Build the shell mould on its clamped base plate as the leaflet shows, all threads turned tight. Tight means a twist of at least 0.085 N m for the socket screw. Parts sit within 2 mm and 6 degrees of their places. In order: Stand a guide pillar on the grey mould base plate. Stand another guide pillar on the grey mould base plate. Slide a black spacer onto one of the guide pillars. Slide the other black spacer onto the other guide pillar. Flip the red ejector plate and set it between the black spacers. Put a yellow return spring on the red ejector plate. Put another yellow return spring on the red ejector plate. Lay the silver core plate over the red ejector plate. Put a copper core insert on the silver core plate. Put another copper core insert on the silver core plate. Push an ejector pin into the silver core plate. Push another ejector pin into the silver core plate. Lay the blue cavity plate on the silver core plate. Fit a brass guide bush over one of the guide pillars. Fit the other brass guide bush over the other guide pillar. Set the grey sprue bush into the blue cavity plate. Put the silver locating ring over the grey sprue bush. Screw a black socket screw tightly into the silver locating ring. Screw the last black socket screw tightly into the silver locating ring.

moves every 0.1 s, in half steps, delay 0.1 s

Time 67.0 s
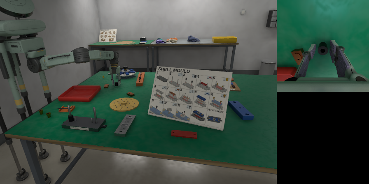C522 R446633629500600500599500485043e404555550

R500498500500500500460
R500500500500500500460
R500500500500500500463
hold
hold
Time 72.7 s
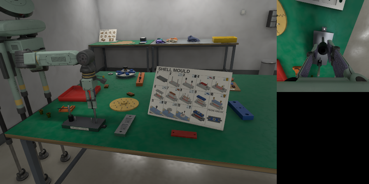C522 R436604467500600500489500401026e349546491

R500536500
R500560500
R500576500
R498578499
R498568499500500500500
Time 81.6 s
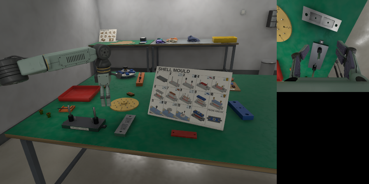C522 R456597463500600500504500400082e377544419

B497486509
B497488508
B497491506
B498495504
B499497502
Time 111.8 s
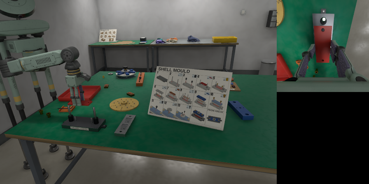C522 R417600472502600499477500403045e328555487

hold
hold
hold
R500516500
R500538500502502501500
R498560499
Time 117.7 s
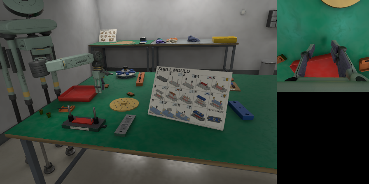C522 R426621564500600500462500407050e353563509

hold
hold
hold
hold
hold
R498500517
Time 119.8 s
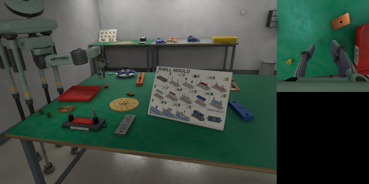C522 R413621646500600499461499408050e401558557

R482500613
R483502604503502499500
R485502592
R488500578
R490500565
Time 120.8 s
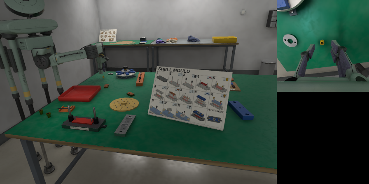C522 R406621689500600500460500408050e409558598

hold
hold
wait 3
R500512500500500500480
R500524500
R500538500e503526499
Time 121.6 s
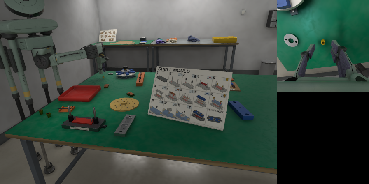C522 R406622689500600500460500408050e409558599

R500544500
R500540500
R500530500
R500516500
R500508500
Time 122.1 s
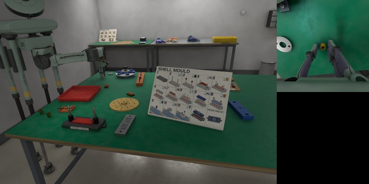C522 R406632689500600500460500408030e410564599

hold
hold
R500500500499500502469
hold
hold
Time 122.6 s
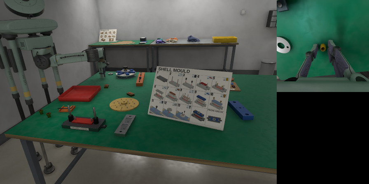C522 R406633689500600500460500408030e410565599

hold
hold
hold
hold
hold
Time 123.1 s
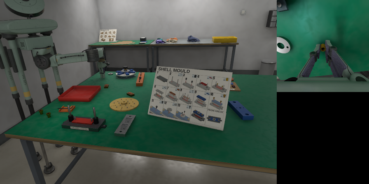C522 R406633689499600500460499408013e410565599

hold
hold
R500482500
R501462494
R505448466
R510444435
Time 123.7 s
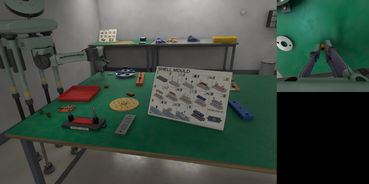C522 R407628688500600500460499408014e410563598

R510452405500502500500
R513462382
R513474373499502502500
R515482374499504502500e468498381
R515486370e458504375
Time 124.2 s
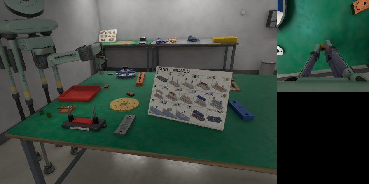C522 R410617659500600500459501409014e406556572

R514488367497504501500
R513488371497504501500
R514488372499504502500
R516488368499506502500
R514488372497506501500e419506409
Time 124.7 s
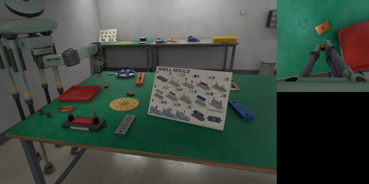C522 R413613624500600501455500411013e390556539

R513488373498504499500e415510418
R515488370500506500500e409510424
R515488370499506502500e413508438
R515488370497506501500e412508444
R514490369498506499500
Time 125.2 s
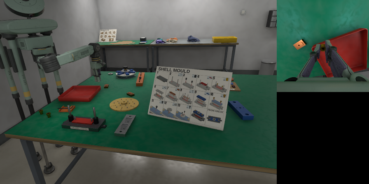C522 R417610588500600500450500413013e366559517

R513490373
R515488374497504501500
R515488374497506501500
R515488370500506500500e442480485
R515488370500504500500e447470490
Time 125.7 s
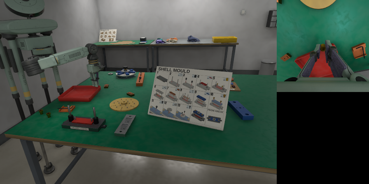C522 R421607553499600500446500416013e346560508

R515488370498504499500
R514490372498504499500
R515488370498504499500
R515488374498504499500
R515490374
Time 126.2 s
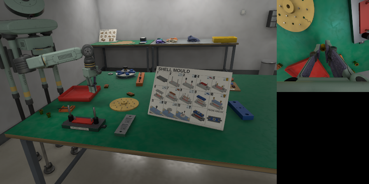C522 R424604517499600501443501418013e336556506

R515490374498502499500
R514490380
R515490392496502500500
R514492406
R512494418
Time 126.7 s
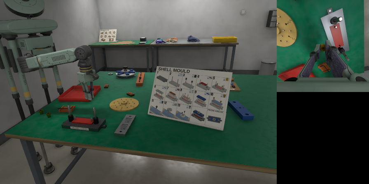C522 R427601485499600501442500419013e341555507

R510496430498500499500
R510496447
R509496462
R506498476
R504498488
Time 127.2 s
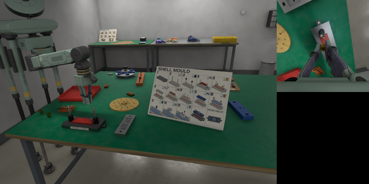C522 R429600469500600500442500419013e350554510

hold
hold
hold
hold
hold
R500500500
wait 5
R500518500
R500536500
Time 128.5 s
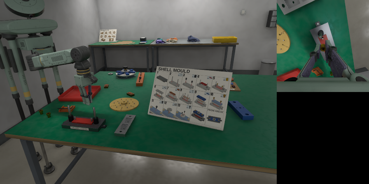C522 R429599469500600500442500419013e351554511

R503558499501502498500
R502572501
R502570501
R500556500
R498538499
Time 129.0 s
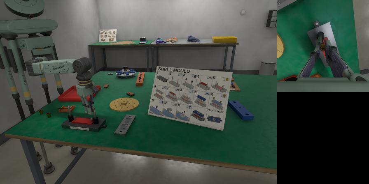C522 R430615469500600500441500419013e349562509

R500522500
R502510501
hold
R500500500
hold
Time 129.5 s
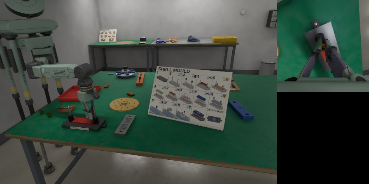C522 R430621469500600500441500419013e349565508

R500502500
R500512500
R500522500
R500524500
R500520500
R500512500
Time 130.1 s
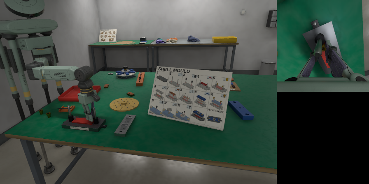C522 R430624469500600500441500419013e348567508

hold
hold
R500504500500500500513
hold
hold
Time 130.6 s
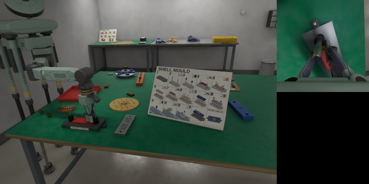C522 R430626469500600500441500419017e348567508

hold
hold
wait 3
R500490500
R500474500
R501452498496488503500
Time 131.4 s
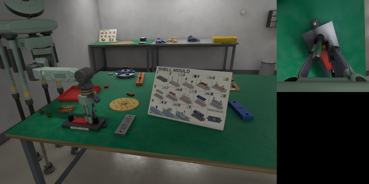C522 R430625469500600500441500419026e348567508

R505430496493466505500
R510422494487444507524
R515422492481426506500
R515430492479422505500
R516436491480430503500
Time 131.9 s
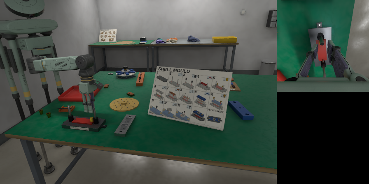C522 R432608467498599490476490403031e351557510

R514448491486452501500
R513458493494472499500
R509472496498488499500
hold
hold
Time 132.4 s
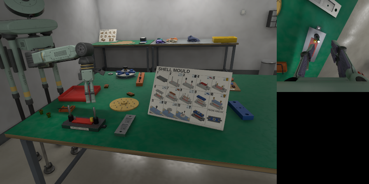C522 R435594465503598480515479403050e350550511

hold
R500500500
hold
B500501500
B499503500
B498506500
B497509500
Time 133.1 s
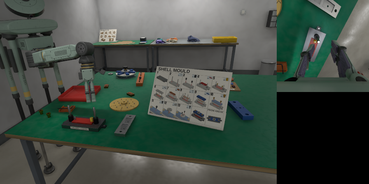C522 R435594466503598480515479403050e351550512

B496511500
B495513500
B494516500
B493518499
B493520499
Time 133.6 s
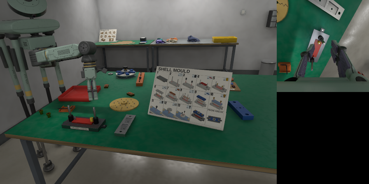C522 R437594472503598480515479403050e352550519

B492523500
B491525500
B490527500
B490528500
B489531500
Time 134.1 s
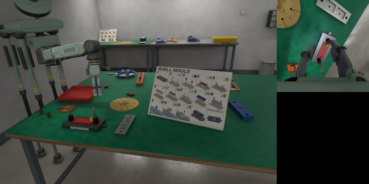C522 R440594486503598479515479403050e356550532

B489533499
B488535499
B487535500
B486537500
B486539499
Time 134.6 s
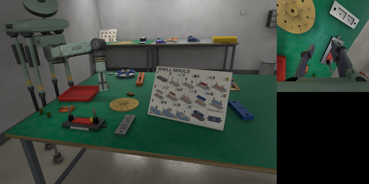C522 R445594504503598480515479403050e360550550

B486541499
B485542500
B485542500
B485543499
B484544499
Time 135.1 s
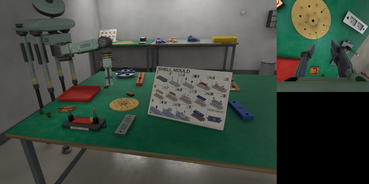C522 R451594526503598479515479403050e366550573

B484544500
B484545500
B484546499
B484546499
B484545500
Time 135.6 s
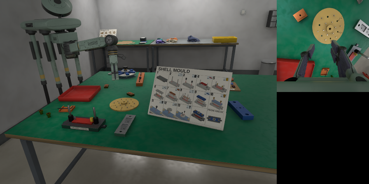C522 R457594551503598479515479403050e373550598

B484545500
B483546499
B483546499
B484544499
B485543500
